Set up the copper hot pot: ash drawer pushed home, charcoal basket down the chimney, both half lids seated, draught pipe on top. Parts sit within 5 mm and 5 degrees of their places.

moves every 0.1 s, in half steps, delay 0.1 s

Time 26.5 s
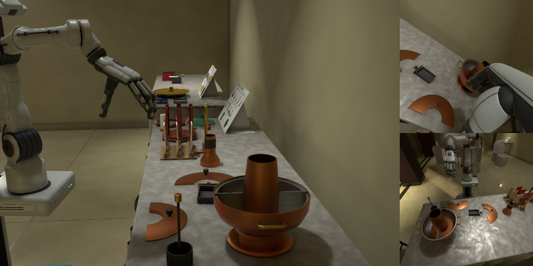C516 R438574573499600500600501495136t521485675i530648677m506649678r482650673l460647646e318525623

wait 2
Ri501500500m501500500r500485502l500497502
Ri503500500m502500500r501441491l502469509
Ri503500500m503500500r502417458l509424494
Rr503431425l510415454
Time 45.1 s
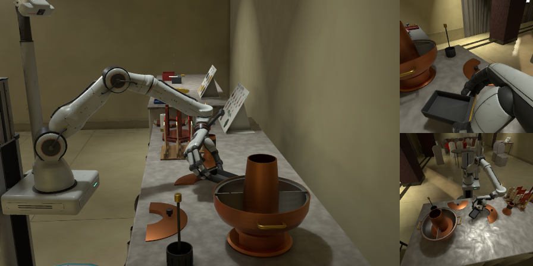C516 R510646624546578458433499426064t521522676i534607678m509607677r486559580l469559573e415555644

R486480491
R494492497499500501500i498484497r500502499
R499498499
hold
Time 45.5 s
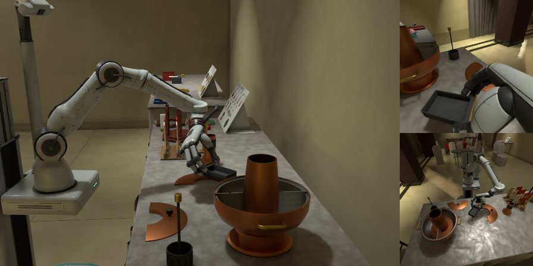C516 R508642623547578459436498423064t521522676i533607678m509607677r486561579l469559572e409549642

hold
B496495500
B491487500
B485478500
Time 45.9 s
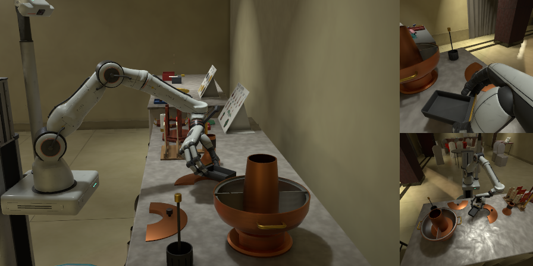C516 R506643621546578459436498423064t521522676i533607678m508607677r486561579l469559572e408549640

B479470500
B474463500
B470457500
B467452500
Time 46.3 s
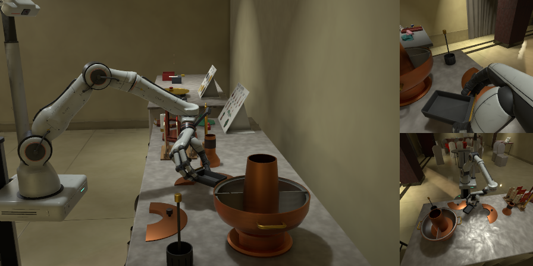C516 R494643606547578459436498423064t521522676i533607678m508607677r486561579l469559572e396549625

B465449500
B463447500
B462446500
B463447500
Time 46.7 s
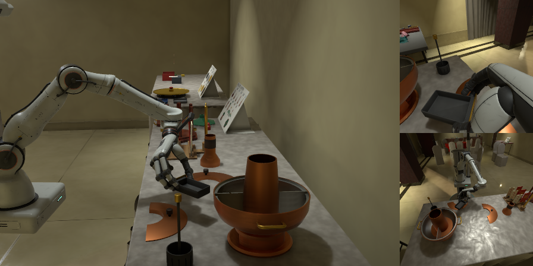C516 R479643586547578459436498423064t521522676i533607678m508607677r486561579l469559572e383549608

B464448500
B466452500
B470457500
B474463500
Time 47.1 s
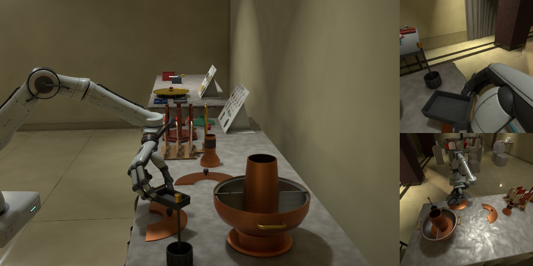C516 R460642563547578459436498423064t521522676i533607678m508607677r486561579l469559572e362549582

B479469500
B483477500
Rt504533494 B489485500
hold
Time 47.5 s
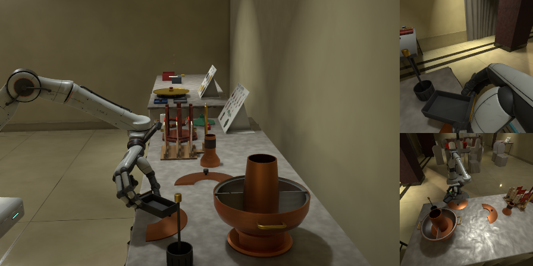C516 R452642552547578459436498423064t521522676i533607678m508607677r486561579l469559572e354549572

hold
hold
hold
hold
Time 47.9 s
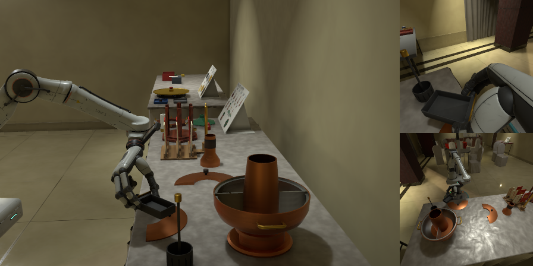C516 R452643552547578459436498423064t522522677i533607678m508607677r486561579l469559572e354549572

R510502490500492500500
R523506481500482500500
R532508472500474500500
R533508468500470497500
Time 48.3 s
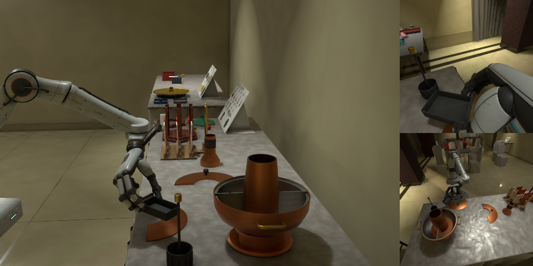C516 R457644549551579465446498416064t522522677i533607678m508607677r486561579l469559572e354548570

R535510467500466497500
R539510465501466499500
R546512461500466500500
R550516460499466499500
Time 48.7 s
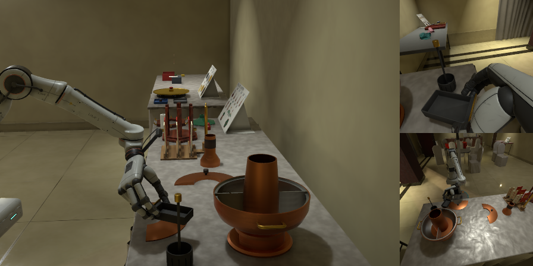C516 R467648543558579479468498405064t522522677i533607678m508607677r486561579l469559572e352546564

R553518460500466497500
R557520459500464497500
R560520462500466497500
R562522466500466500500
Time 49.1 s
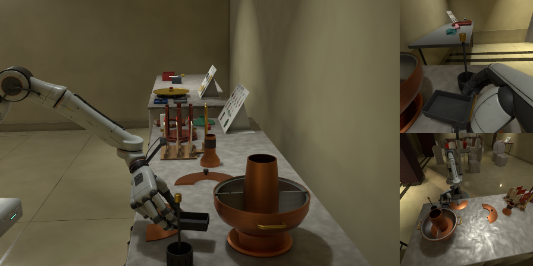C516 R479653537562578493491498400064t522522677i533607678m508607677r486561579l469559572e354546560

R561526474499470499500
R558528480500474497500
R548524490
R535516497500496497500
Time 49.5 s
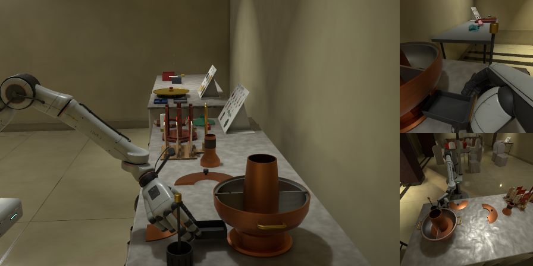C516 R493660533561579507512499401064t522522677i533607678m508607677r486561579l469559572e360551554

R517506500
hold
hold
hold
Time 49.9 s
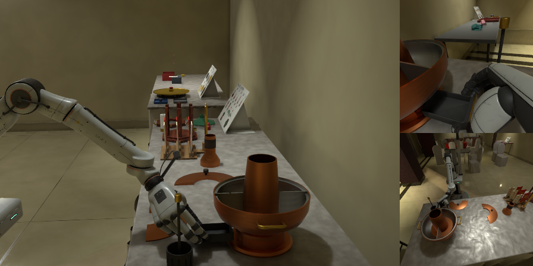C516 R496661533562578507513499401064t522522677i533607678m508607677r486561579l469559572e364555554

hold
R501500501500498500500
R503504503
R503506503501498501500t502533494m500485497
R504504504501498501500
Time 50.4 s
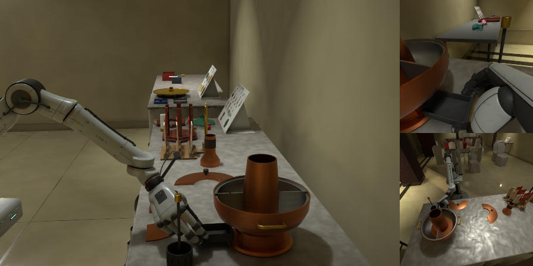C516 R497662533562578507514498401064t522522677i533607678m508607677r486561579l469559572e364555554

R507500502
R508498500
R510496499
R507496499
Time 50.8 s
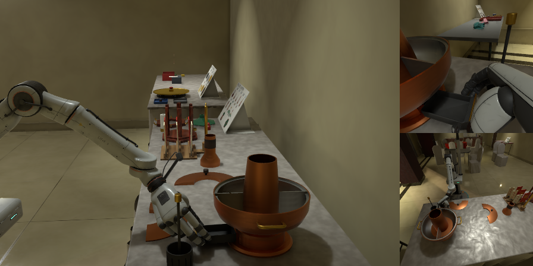C516 R499663534561579508514499401064t521522677i533607678m509607678r486561579l469559572e365557554

R507496499
R508496500
R507496499
hold
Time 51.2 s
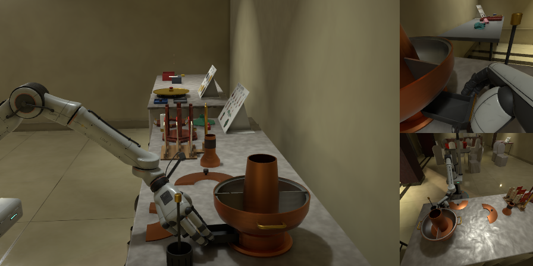C516 R501663534561579508514499401064t521522677i533607678m509607678r486561579l469559572e367559554

R500496494
R500496492
R502496496
R503496503500502500500
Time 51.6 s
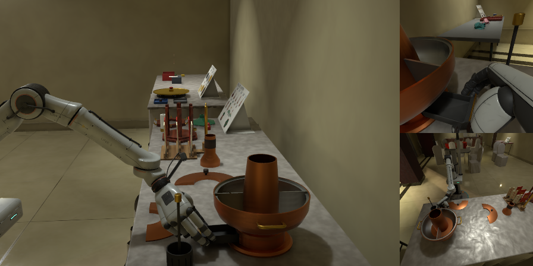C516 R502663533561579508514499401064t521522677i533607678m509607678r486561579l469559572e367559554

R504496507500506500500
R505498509500508500500
R505496509500508500500
R505496509500508500500
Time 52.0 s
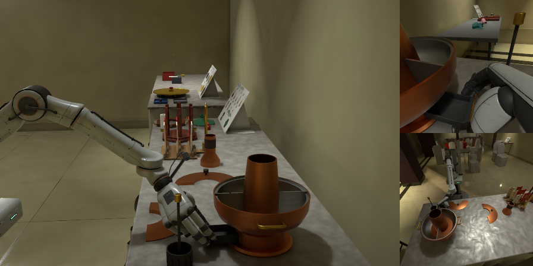C516 R503663534561579505510499401064t521522677i533607678m509607678r486561579l469559572e369562555

R501498507
hold
hold
hold
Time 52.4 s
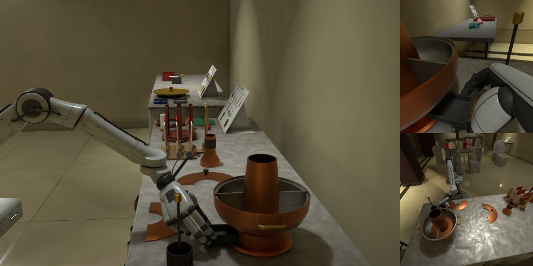C516 R504663535561579503507499400064t521522677i533607678m509607678r486561579l469559572e370563556

hold
R499494501
hold
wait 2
R510498502502500496500
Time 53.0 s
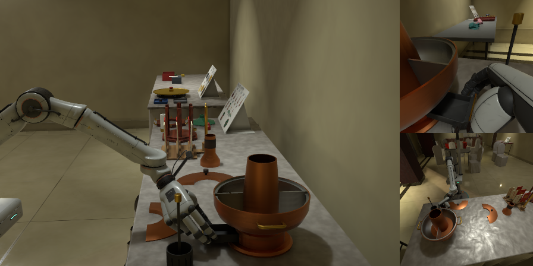C516 R504663536561579503507499400064t521522677i533607678m509607678r486561579l469559572e369563556

R521498502500500494500
R532500502499500496500
R538498502
R538498499
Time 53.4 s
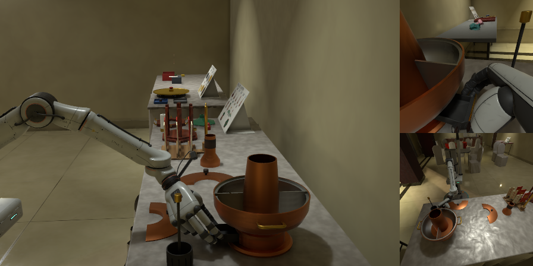C516 R511664536563578502506498400064t522522677i533607678m509607678r486561579l469559572e373569557

R535496499
R525496501
R514496500
R506496500
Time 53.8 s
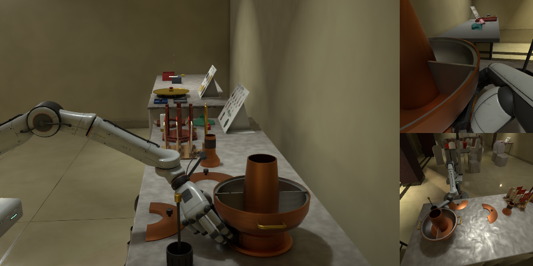C516 R517664536562578502506498400064t522522677i533607678m509607678r486561579l469559572e377575557

hold
hold
R499498499t501517498i499492499m500492498
Rt499500500i500499500m500499500
Rt500499500i500501500m500501500
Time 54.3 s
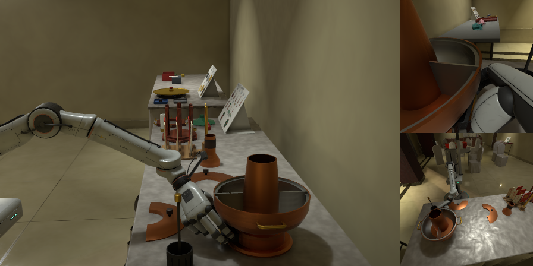C516 R517664536563578503506498400065t522521677i533607678m509607678r486561579l469559572e377575557

Rt500499500i500502500m500502500
Rt500499500i500502500m500502500
Rt500498500i500503500m500503500
Rt500493500i500508500m500509500r500498505l501498504
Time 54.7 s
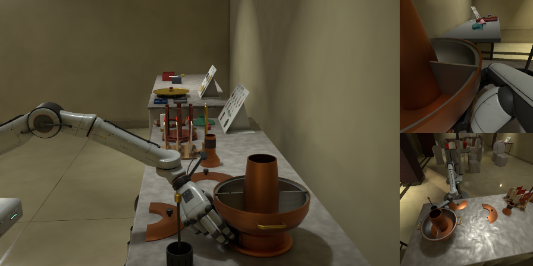C516 R517664536563578503506498400071t521518677i533610678m509610678r486561579l469559572e377575557

Rt500489500i500513500m500514500l500498504
Rt500492500i500511500r500497509l501497508
Rr500499506
Rr499500505l501500504
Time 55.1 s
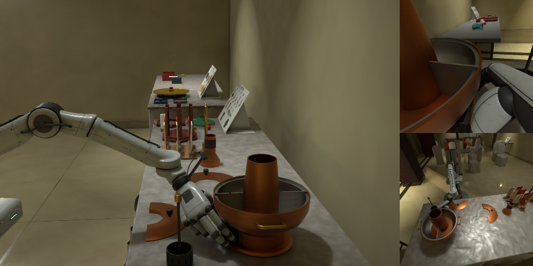C516 R517664536563578503506498400093t521509677i533623678m509623678r486558587l469556579e377575557

Rr500500503l501500502
R486498500r500500503l500500503
R463498499
R441496499r500499502l500500502
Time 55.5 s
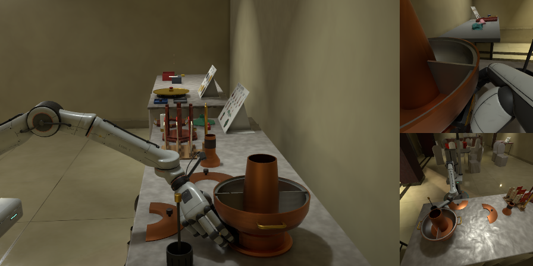C516 R515664536563578503506498400094t521508677i533623678m509624678r486558592l470556583e376574557

R424498498
R422500505r500499502
R434502521
R454504541
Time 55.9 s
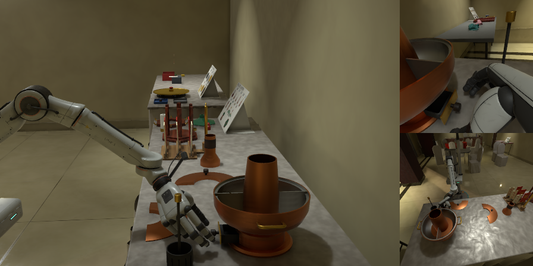C516 R500664537564577503507499400094t521508677i533623678m509624678r486557594l469556585e368561557

R480506563
R504506562
R527502540
R538500516
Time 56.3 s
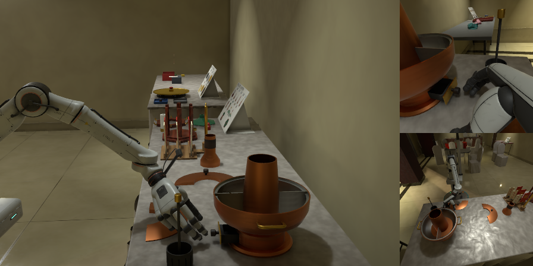C516 R497665549563577503506498400094t521508677i533623678m509624678r486557594l469556585e366559562

R544498505
R544498500i501501500
R540498498
R531496501
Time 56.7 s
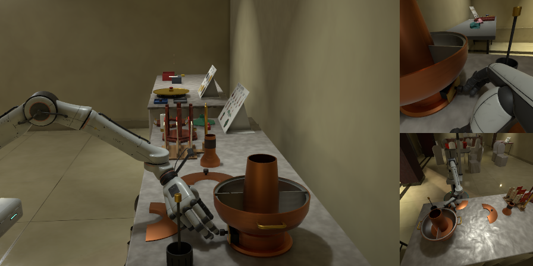C516 R508665550563578503506498400094t521508677i533624678m509624678r486557594l469556585e372569564

R518496502
R510496499
R507498499
hold
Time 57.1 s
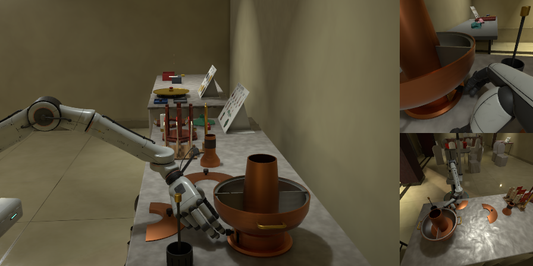C516 R511665551563578502506498400094t521508677i533624678m509624678r486557594l469556585e374571564

Ri502501501
R504498499
Ri503501501
Ri503501500
R492498500t500505500i502497500m500494500
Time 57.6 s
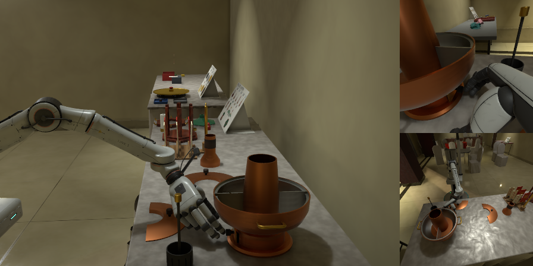C516 R511665551563578501505498400094t521508677i532623679m509624678r486557594l469556585e374572564

R472496499t500510500i501491500m500489500
R444486496501496501500t500511500i500490500m500488500
R421472490501494504500t500510500i500489500m500488500
R423450480498488510500t500510500i500488500m500487500
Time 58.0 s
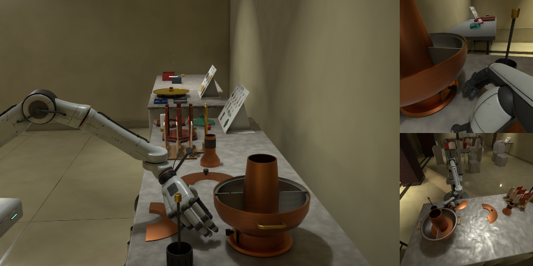C516 R503663550563578503507499400073t521518677i534614679m509612678r486557594l469556585e370565563

R441428468495482518500t500509500i500487500m500488500
R460412461494476522500t500510500i500493500m500494500
R471404458492476524500t500499499i500497499
R477398456492476524500t500507499i499494499m500495499r500500498l501500499
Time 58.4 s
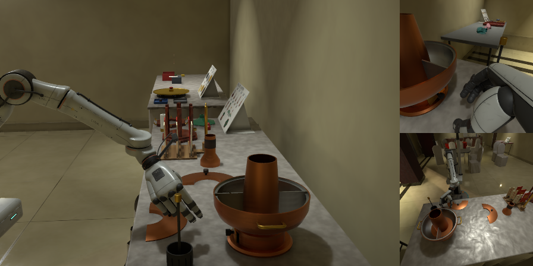C516 R490645542550586508524496403049t521530677i534601678m509600678r486557594l469556585e354546556

R481400457492478524500t500501500i500497500m500499500r499500500l501500500
R484400454490478524500t500504500i500499500
R485402456490478524500t500503500i500499500m500500499
R487404452490478524500t501513498i499494499m500494498r500501497l500500497
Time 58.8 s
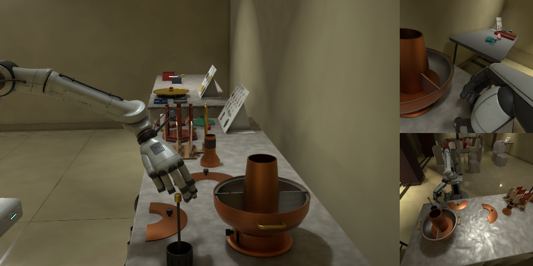C516 R486624533532594509541494409043t521533676i534597678m509598678r485557594l470556585e347540551

R488408445487480524500t500501500i500499500m500499500r501500500l501500500
R490418438487480524500t500498501i500503500m500502501l500500501
R493430429487478524500m500504501
R495456416488476522500
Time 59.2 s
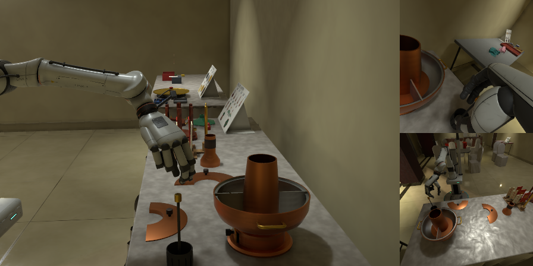C516 R483606519514599503556495417041t522535677i533598678m509597678r486557594l470556585e348541546

R498484408490474521500
R500512422493480515500
R501528455496490507500
R499526484497496500500
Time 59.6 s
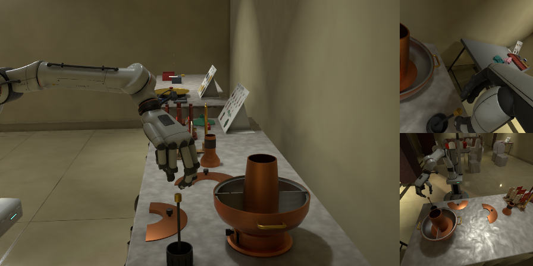C516 R483608503501600499567498426042t522534677i533598678m509598678r486557594l470556585e353545540

R497512497
hold
hold
R497518500t500505500i500498500m500497500
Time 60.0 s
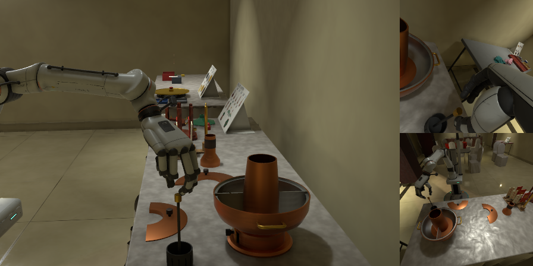C516 R483609502502600498568497427042t522534677i533598678m509598678r486557594l470556585e353545540

R496536501497502500500t500507500i500496500m500495500
R496536501
R497522500t500506500i500496500m500495500
R496510498t500505500i500496500m500495500
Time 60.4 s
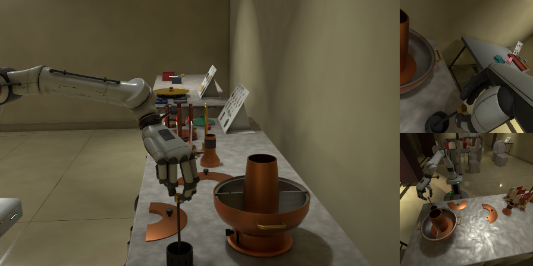C516 R483616502501600497567497426030t522542677i533594678m509593678r486557594l470556585e353545540

Rt500505500i500496500m500495500
Rt500505500i500496500m500495500
Rt499505500i500496500m500495500
Rt499502500i500496500m500495500
